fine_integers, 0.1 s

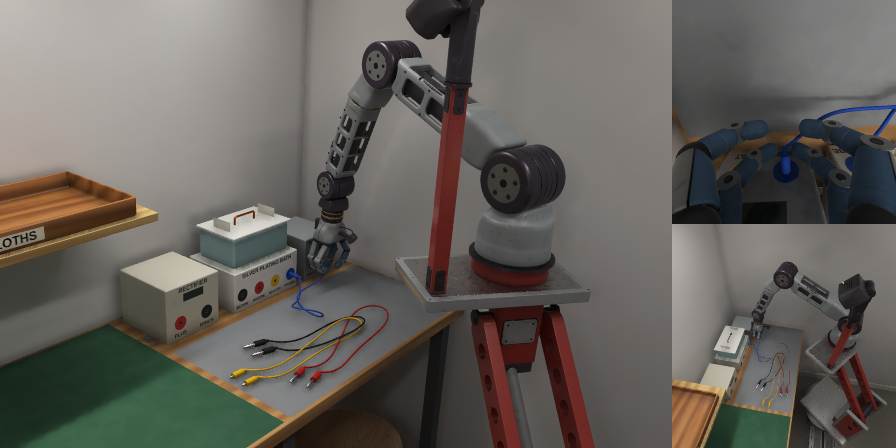R 684 268 47, 6 4 -100, -58 81 0, 30, tips 18 -23 131, 18 23 131, -18 15 146, -18 -15 147. Base. Camera -1076 689 861, 91 -23 -35, -23 -97 5
68360,26765,4652,-9390,29208,325,2952,1842,-2273,13066,1842,2279,13053,-1842,1530,14627,-1842,-1522,14658,0,0,0

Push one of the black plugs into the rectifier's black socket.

67876,26639,5552,-9390,29209,325,2945,1842,-2282,13063,1842,2235,13015,-1842,1490,14650,-1842,-1453,14679,6,-8,-3
